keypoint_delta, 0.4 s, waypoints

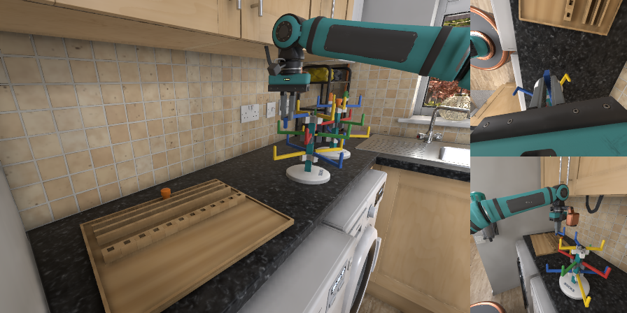R 157 99 681, 0 100 2, -88 -1 47, 11. Base. Camera 363, -1 31 95, 100 2 0

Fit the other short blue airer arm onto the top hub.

R629461603466499484500500490
